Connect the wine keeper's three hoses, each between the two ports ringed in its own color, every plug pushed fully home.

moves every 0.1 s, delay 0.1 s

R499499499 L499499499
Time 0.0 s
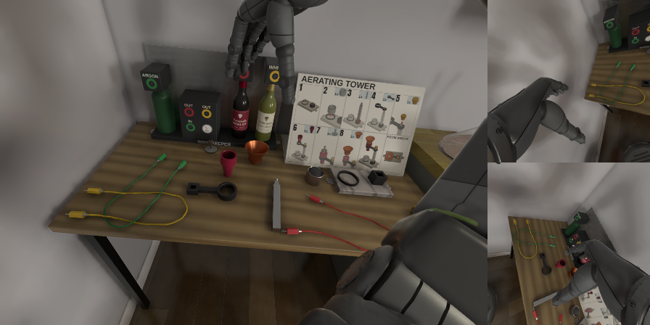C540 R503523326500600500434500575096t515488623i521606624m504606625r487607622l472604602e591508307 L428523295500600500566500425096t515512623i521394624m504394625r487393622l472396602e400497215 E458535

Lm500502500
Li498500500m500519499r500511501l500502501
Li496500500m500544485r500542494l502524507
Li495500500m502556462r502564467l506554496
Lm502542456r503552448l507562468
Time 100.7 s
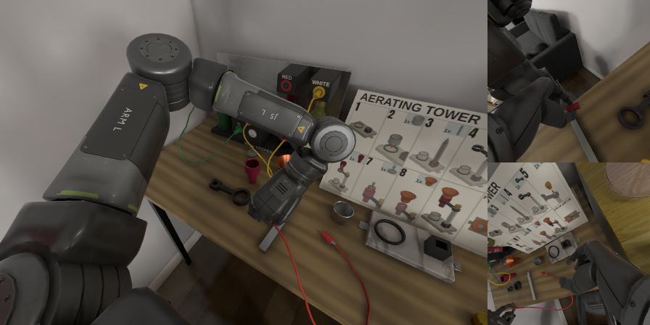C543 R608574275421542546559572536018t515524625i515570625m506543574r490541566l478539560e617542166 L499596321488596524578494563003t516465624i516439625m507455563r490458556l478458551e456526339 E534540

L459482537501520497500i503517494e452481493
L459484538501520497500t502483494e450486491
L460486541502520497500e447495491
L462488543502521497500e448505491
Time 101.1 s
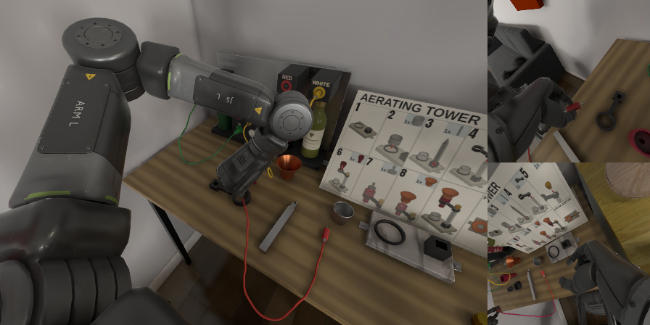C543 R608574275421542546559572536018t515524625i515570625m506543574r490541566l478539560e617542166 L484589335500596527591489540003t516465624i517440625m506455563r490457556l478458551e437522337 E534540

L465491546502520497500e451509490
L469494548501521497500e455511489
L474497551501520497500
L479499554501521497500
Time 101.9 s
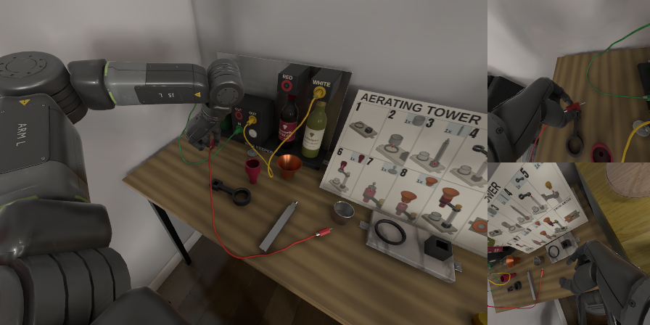C543 R608574275421542546559572536018t515524625i515570625m506543574r490541566l478539560e617542166 L469589374523595523597480487003t516465624i517440625m506455563r490457556l478458551e412531331 E534540

L505511558502520496500
L509511558502521496500
L513510557502521496500
L516510555502520497500t503483494
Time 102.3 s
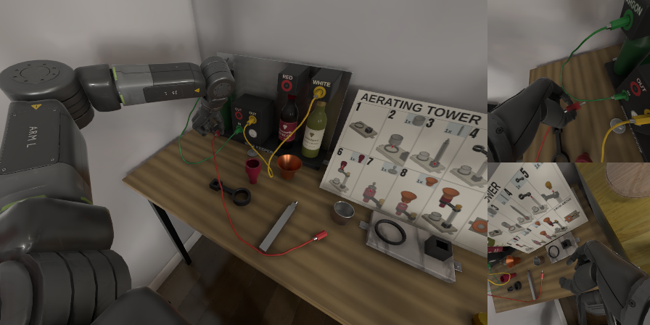C543 R608574275422542546559572536018t515524625i515570625m506543574r490541566l478539560e617542166 L473593395533593516589475461003t516465624i517440625m506455563r490457556l478458551e415534333 E534540

L518508549502514497500
L518506542502509498500
L514504530
L510502519501502499500
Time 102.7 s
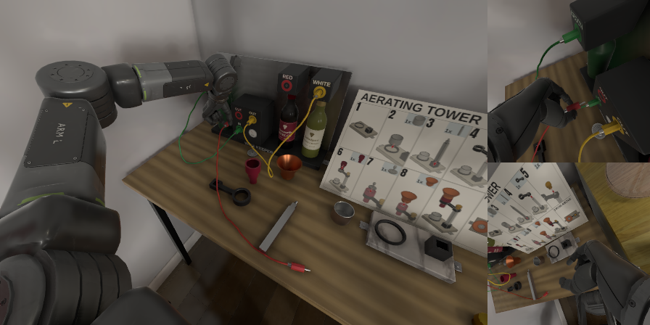C543 R608574275422542546559572536018t515524625i515570625m506543574r490541566l478539560e617542166 L479595411537592512582474449003t517465624i517440625m506455563r490457556l478458551e425535337 E534540

L505501509
Lt502488497i500512496m500500499l500500499
L500500500501500500500t502493498i500507497
hold
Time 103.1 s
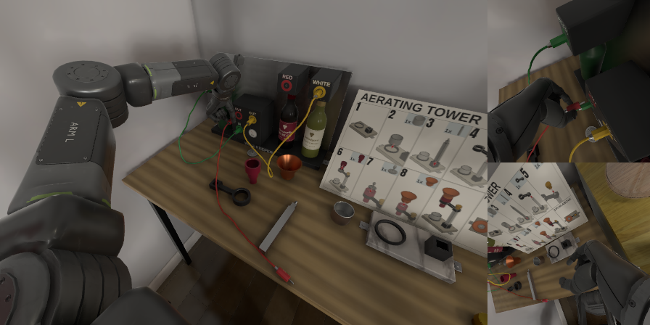C543 R608574275421542546559572536018t515524625i515570625m506543574r490541566l478539560e617542166 L480596414538592513581474448003t518466624i516440625m507455562r490457556l478458551e427536338 E534540

Lt500492498i501507498l501500500
Lm500500501
L501499501499499501500
L504498503497499502500
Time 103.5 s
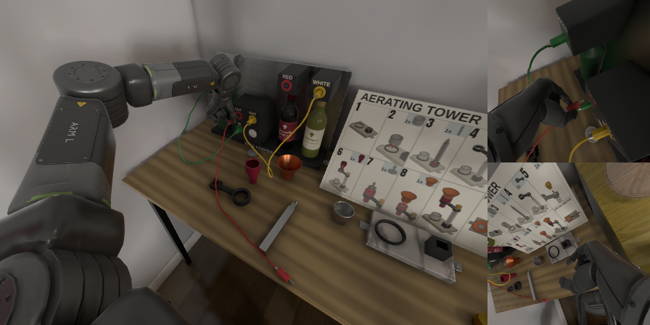C543 R608574275421542546559572536018t515524625i515570625m506543574r490541566l478539560e617542166 L480596414537592513582474448003t518465624i515438625m507455563r490457556l478458551e428536339 E534540

L506498505497499502500
L506498505497499501500
L505499505
L504498506t499494498i501509497r499500501l500500501
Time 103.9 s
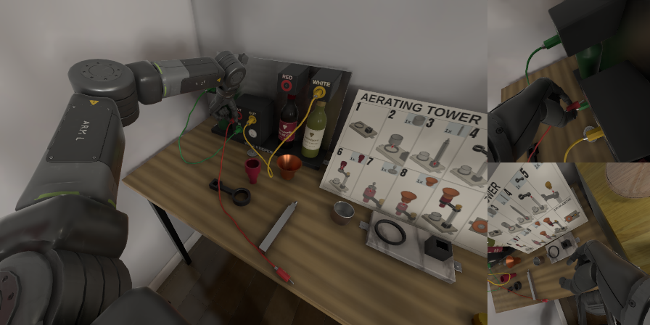C543 R608574275421542546559572536018t515524625i515570625m506543574r490541566l478539560e617542166 L483596416535593510583474451003t518465624i515438625m507455563r490457556l478458551e434536340 E534540

L503499505
L501498504e508496501
L501498502t500492497i501509497e505497501
Lt501489497i501511497
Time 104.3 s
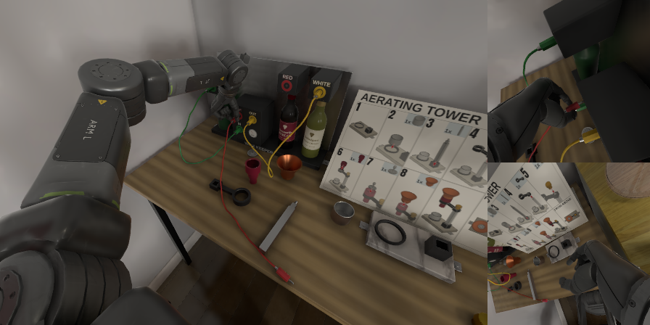C543 R608574275421542546559572536018t515524625i515570625m506543574r490541566l478539560e617542166 L483596417535593509583474451004t515466624i515439625m507455563r489457557l478458551e437535341 E534540

Lt502488496i502512496r500499499
Lt502487496i502514495
Lt503486495i503517494l500500499
L501499500t503484495i503518494
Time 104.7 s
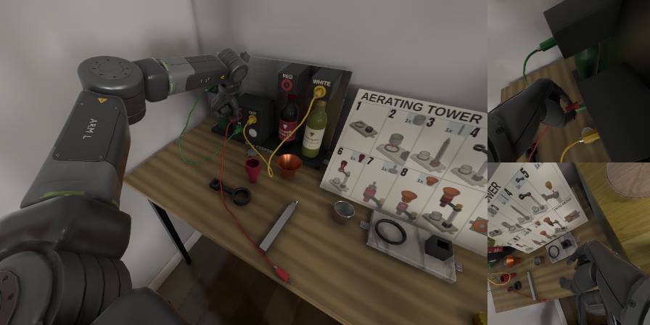C543 R608573275421542546559572536018t515524625i515570625m506543574r490541566l478539560e617542166 L483596417535593509583474451003t516465624i515439625m507455563r490457556l478458551e436535341 E534540

L499499497
L497499494
L495498493t501486495i503516494m500500499
L495498493t500490497i502510496
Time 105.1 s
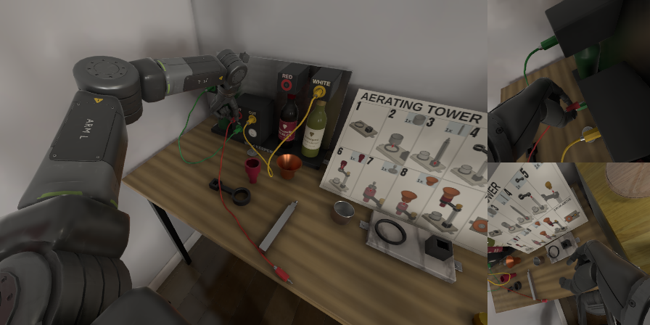C543 R608573275421542546559572536018t515524625i515570625m506543574r490541566l478539560e617542166 L483596415535593510583474450003t517465624i516440625m507455563r490457556l478458551e434535340 E534540

Lt500493498i501508497
L498499497
Li501508498m500500501
Ll501500501
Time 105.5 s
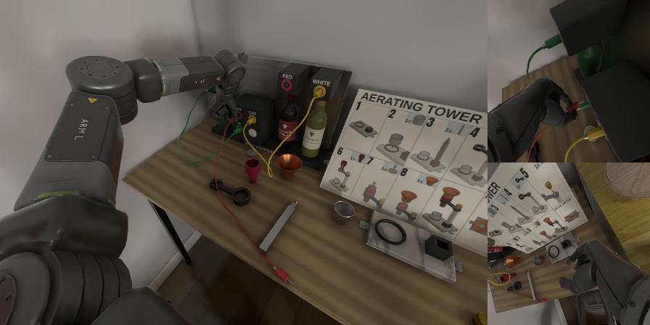C543 R608573275421542546559572536018t515524625i515570625m506543574r490541566l478539560e617542166 L482596414535593510583474450004t517466624i516439625m507455562r490457556l478458551e432534339 E534540

hold
hold
hold
L500498499
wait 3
L500499500497502502500
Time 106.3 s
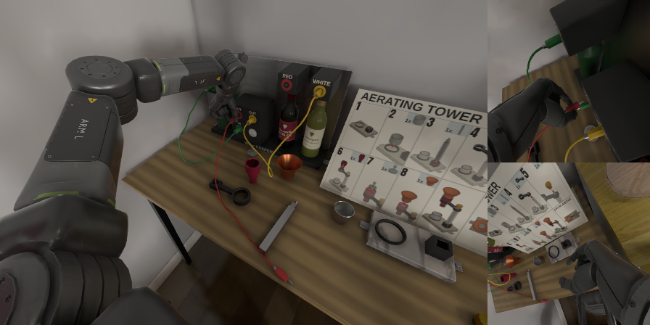C543 R608573275421542546559572536018t515524625i515570625m506543574r490541566l478539560e617542166 L482595414535593510583474451004t517466624i516439625m507455563r490457556l478458551e432534339 E534540

L500499501494504504500
L501499502493505504500
L501499502495504503500t499493498
L500498501497503502500
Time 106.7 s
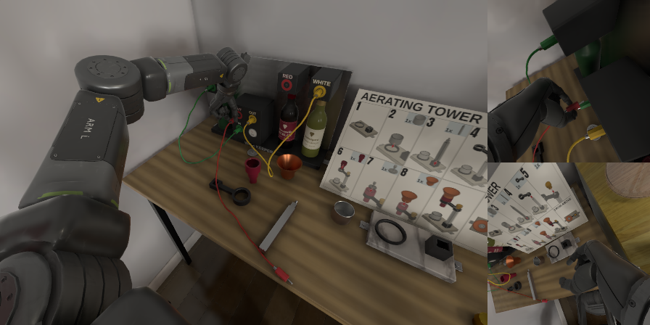C543 R608573275421542546559572536018t515524625i515570625m506543574r490541566l478539560e617542166 L482596415531595502582474448004t517466624i516439625m507455563r490457556l478458551e437535340 E534540

L499498500499501501500
hold
hold
hold
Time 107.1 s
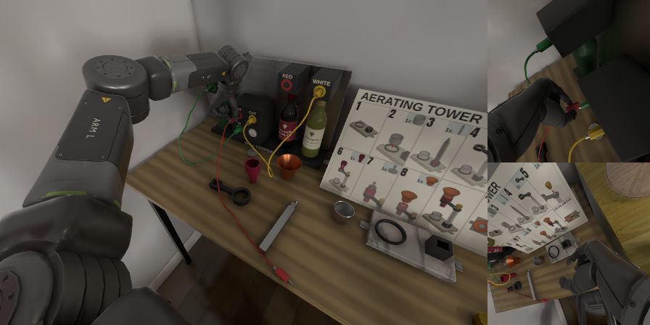C543 R608573275421542546559572536018t515524625i515570625m506543574r490541566l478539560e617542166 L482595415530595500581474448004t516466624i516439625m507455563r490457556l478458551e438535341 E534540

L500499501
L501499503501500499500
L502499505
L503499505
L503499505
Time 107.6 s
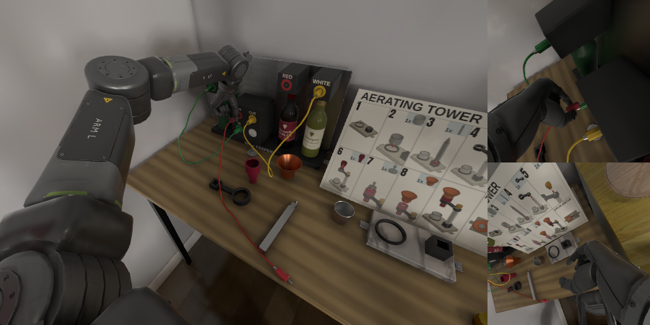C543 R608573275421542546559572536018t515524625i515570625m506543574r490541566l478539560e617542166 L483596417531595500581474447004t516466624i516439625m507455563r490457556l478458551e440535341 E534540

L502498504
Lt502492498i502510497
Lt502493498i502509497
Lt502491498i502511497
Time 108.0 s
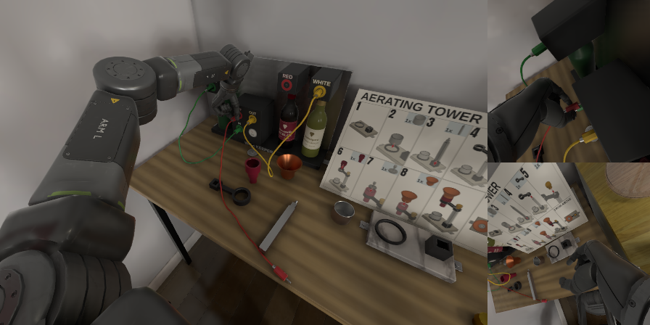C543 R608573275421542546559572536018t515524625i515570625m506543574r490541566l478539560e617542166 L484595418531595500581474448003t515466624i516439625m507455563r490457556l478458551e442536341 E534540

Lt502489497i502512496
Lt502487496i502514495
L502499501t503483494i503518493
L504499504t503481493i503520492
L506499506t503481493
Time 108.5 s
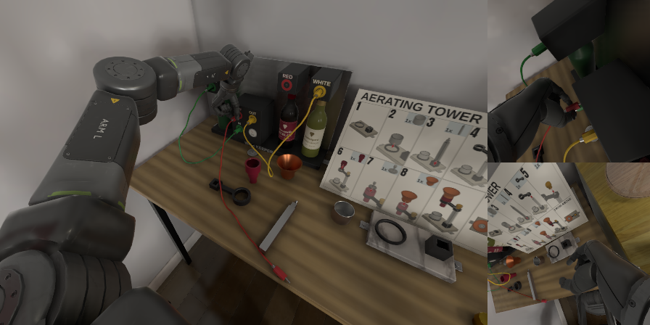C543 R608573275421542546559572536018t515524625i515570625m506543574r490541566l478539560e617542166 L484595418531595500581474448003t515465624i516440625m507455563r490457556l478458551e443536342 E534540

L506499507
L505499506
L505498505
Lt503491497i502511496
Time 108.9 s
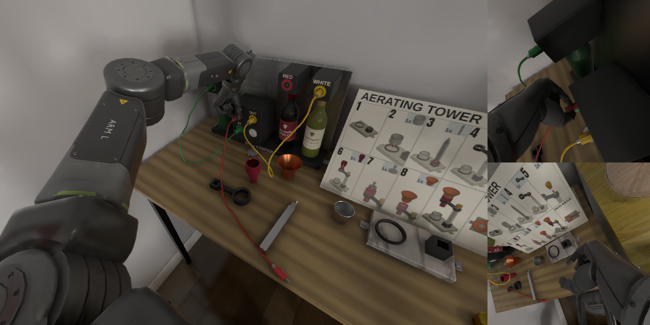C543 R608573275422542546559572536018t515524625i515570625m506543574r490541566l478539560e617542166 L485595420530595500581474448002t513465624i515439625m507455563r490457556l478458551e446537342 E534540

L504499501t501500500i500501500
L502499499504500497500t501501500i500499500
L500500497511497494500t501502500i500499500
L496501493516495490500t501503500i500500499
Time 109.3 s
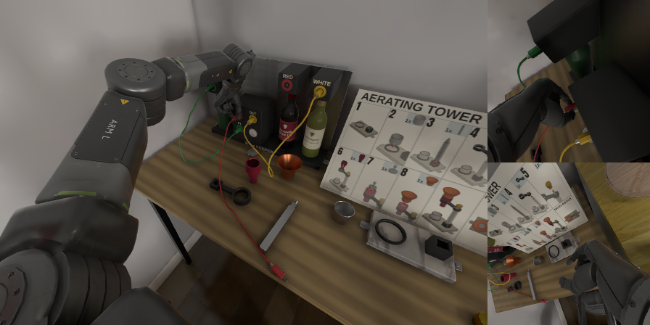C543 R608573275421542546559572536018t515524625i515570625m506543574r490541566l478539560e617542166 L485595420532595503581474447005t513465624i515436626m507455563r490457556l478458551e441536341 E534540

L493502488518494489500t501504500i500499499
L491502485518494488500i500498499
L490504483518494488500i500498500
L491505484518494488500i500499500
